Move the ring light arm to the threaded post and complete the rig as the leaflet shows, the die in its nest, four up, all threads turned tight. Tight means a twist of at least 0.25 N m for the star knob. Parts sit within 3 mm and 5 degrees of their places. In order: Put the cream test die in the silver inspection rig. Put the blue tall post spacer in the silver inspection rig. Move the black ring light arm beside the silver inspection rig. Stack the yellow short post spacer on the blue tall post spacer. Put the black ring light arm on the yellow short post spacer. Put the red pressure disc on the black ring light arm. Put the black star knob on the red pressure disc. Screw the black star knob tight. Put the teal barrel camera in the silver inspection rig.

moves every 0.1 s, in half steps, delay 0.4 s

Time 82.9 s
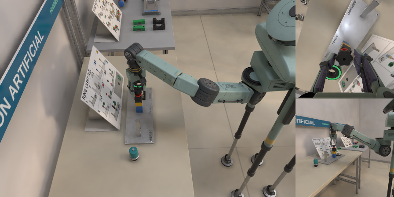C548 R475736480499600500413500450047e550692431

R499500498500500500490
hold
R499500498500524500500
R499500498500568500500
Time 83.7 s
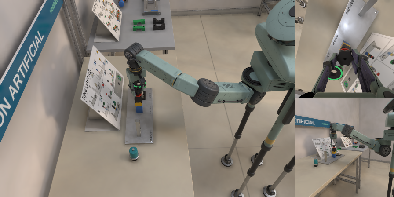C548 R476736480500600500405500469041e549693431

R497500499500614500500
R497500499500616500500
R497500499501618502500
R497500499501618502500
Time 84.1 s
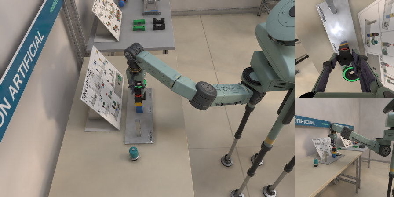C548 R476736480500600500417500556041e548697430

R498500501501616502500
R498500501501616502500
R498500501501618502500e492522498
R498500501501618502500
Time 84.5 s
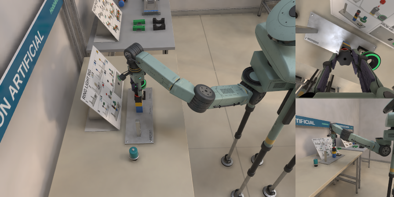C548 R476736480500600500485500599041e546701429

R498500501501616502500
R498500501501618502500e502500499
R500500500501616502500
R500500500501614502500e502500496
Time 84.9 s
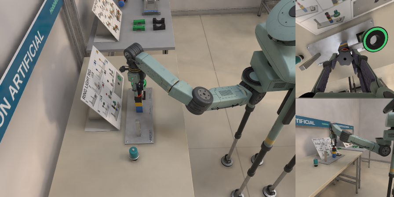C548 R475736480500600500562500578041e544704429

R500500500501614502500
R500500500501614502500e501500497
R500500500501616502500e505492497
R500500500499614503500
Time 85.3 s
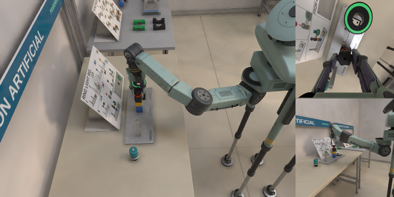C548 R475736480500600500599500517041e544705429

R500500500499614503500
R500500500501616502500
R500500500501616502500e502496496
R500500500501616502500e507490496
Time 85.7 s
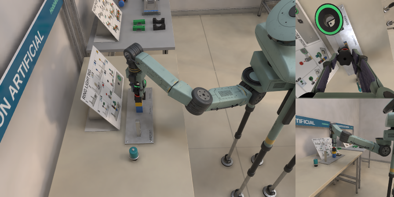C548 R475736480500600500574500432041e544704430

R500500500501616502500
R499500498501616502500
R499500498501590502500
R499500498501548502500
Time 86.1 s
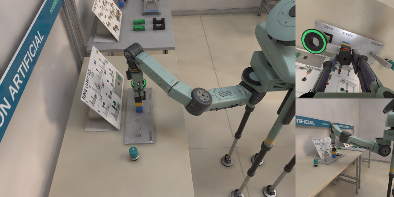C548 R475736480500600500510500401041e544704430

hold
hold
hold
R499500498500500500513
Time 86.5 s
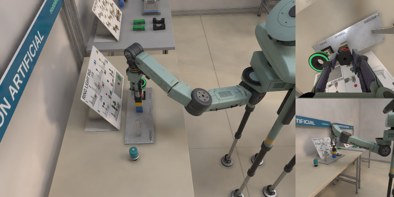C548 R475736480500600500451500413041e544706430

hold
hold
hold
hold
hold
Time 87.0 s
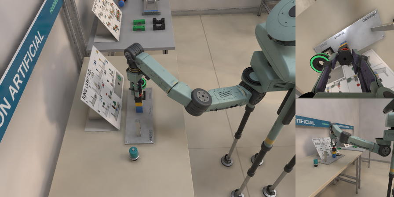C548 R475736480500600500450500413044e544706430

R500500500500474500500
R500500500500432500500
R500500500500400500500
R500500500502388499500
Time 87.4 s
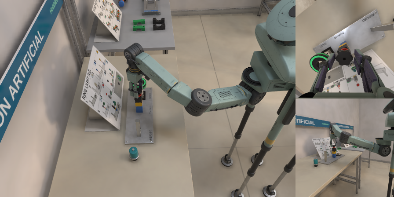C548 R475736480500600500450500413054e544706429

R500500500502386499500
R500500500500386500500
R500500500500388500500
R500500500500388500500
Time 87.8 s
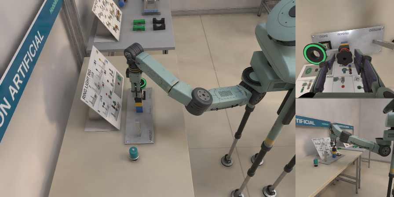C548 R475736480500600500508500400054e545704429

R500500500500386500500
R500500500500384500500
R500500500500386500500
R500500500502388499500
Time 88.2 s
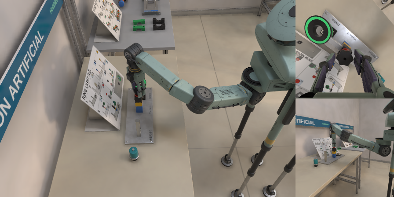C548 R475736480500600500583500445054e546701430

R500498500501388502500
R502500499500386500500
R500500500500388500500
R500500500502386499500e503492501
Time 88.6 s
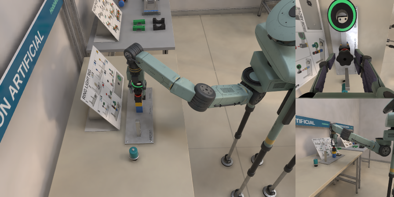C548 R475736480500600500599500512054e547698430

R500500500500386500500
R500500500500388500500e502498499
R500500500500388500500e499506498
R500500500502388499500
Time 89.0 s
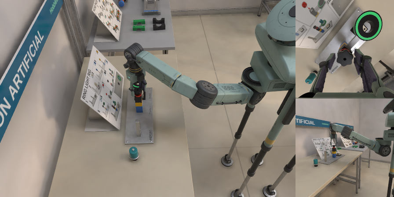C548 R475736480500600500559500580054e549694430

R500500500500388500500e502500499
R500498500500388500500e499502498
R500500500500386500500
R500500500502386499500e500502500
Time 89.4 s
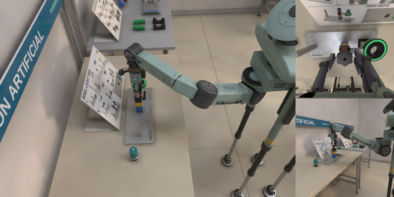C548 R475737480500600501483499599054e549694430

R500500500500388500500e497506499
R500502500500386500500
R500500500500410500500
R500498500500456500500
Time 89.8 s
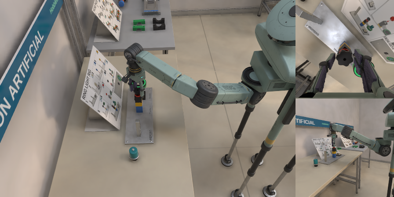C548 R475736480500600500418499557054e549694430

hold
R500502500
R500502500502500499460
R500500500500500500460
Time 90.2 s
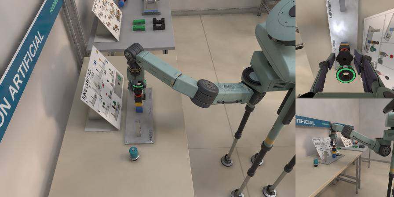C548 R475736480499600500400499500054e549693431

R500500500500500500460
R501500502500500500460
R498500501500500500460
R498500501500500500490
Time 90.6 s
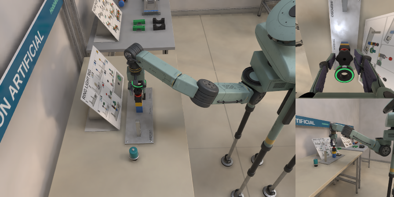C548 R475736480500600500400500499045e549693431

R498500501500500500490
R498500501500500500490
R498500501500524500500
R498500501500568500500
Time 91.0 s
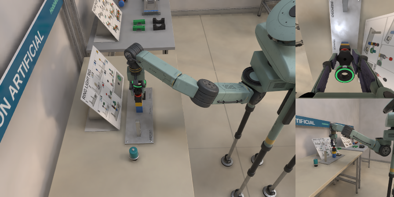C548 R476736480500600500400500499042e549693431

R498500501500602500500
R498500501500614500500
R498500501501612502500
R498500501501616502500
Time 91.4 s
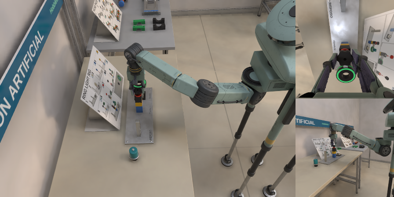C548 R476736480500600500402500519041e549694430

R498500501500616500500
R498500501501612502500
R500500500501614502500
R500500500501616502500
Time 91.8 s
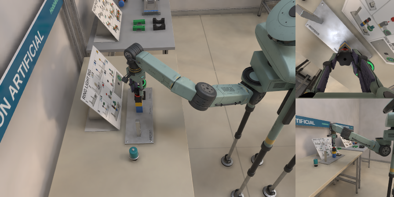C548 R475736480500600500446500584041e547698430

R500500500501614502500
R500500500500612500500
R500500500500614500500
R500500500500612500500
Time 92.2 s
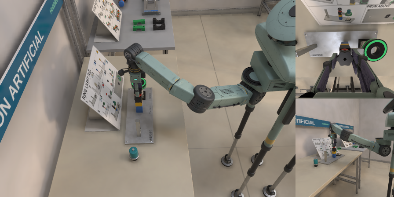C548 R475736480500600500523500597041e546701429

R500500500500614500500
R500500500501614502500e502502496
R500500500501612502500
R500500500499612503500
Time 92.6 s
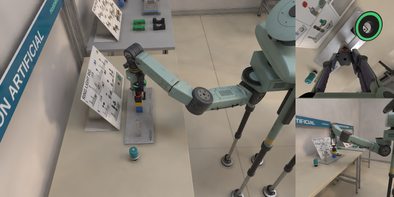C548 R475736480500600500586500551041e544704429

R500500500499612503500
R499500498499612503500e502494499
R499500498499616503500e508484498
R499500498499612503500
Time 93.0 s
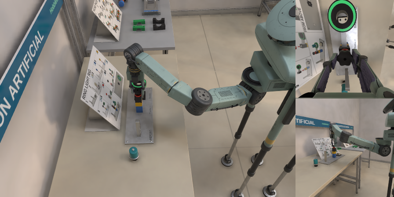C548 R475737480500600501596500473041e544705429

R499500498501612502500
R499500498501612502500
R499500498501612502500
R499500498501612502500
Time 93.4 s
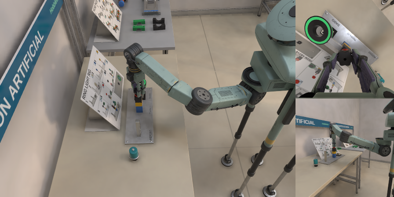C548 R476737480500600500547500412041e544704430

R497500499501590502500
R497500499501546502500
hold
hold
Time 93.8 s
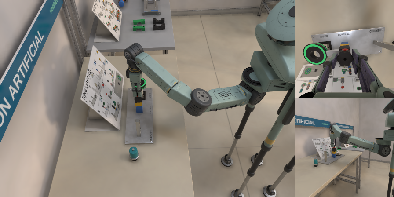C548 R476737480500600500469500405041e543707430

hold
R497500499501500502513
hold
hold
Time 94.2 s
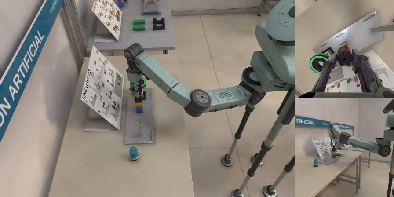C548 R476737480500600500450500413041e543707430

hold
hold
hold
R500500500500476500500
R500500500500432500500
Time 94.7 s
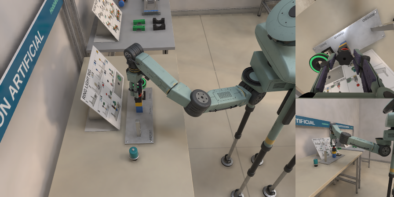C548 R475737480500600500450500413054e543707429

R500500500502400499500
R500500500502388499500
R500500500500386500500
R500500500500386500500
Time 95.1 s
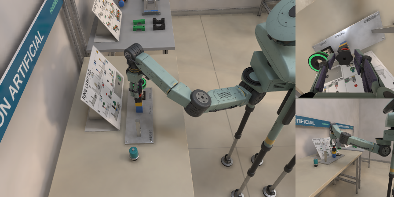C548 R475737480499600500469500405054e544707429

R500500500500386500500
R500500500502386499500
R500500500502386499500
R502500499500386500500
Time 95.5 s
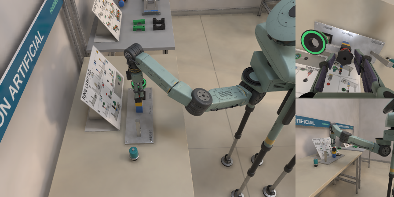C548 R475737480500600500546500411054e545704429

R500500500500386500500
R500500500500386500500
R500498500500388500500
R500500500500388500500
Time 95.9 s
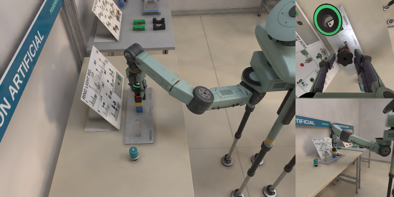C548 R475737480500600500596500472054e546701429

R500498500500388500500
R500500500502388499500
R500500500503388501500
R500500500500388500500e504492500
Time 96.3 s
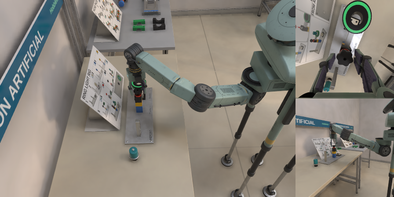C548 R475737480500600500586500551054e547698430

R500500500500388500500
R500500500500388500500
R502500499500386500500e500500500
R500498500502386499500e496508498
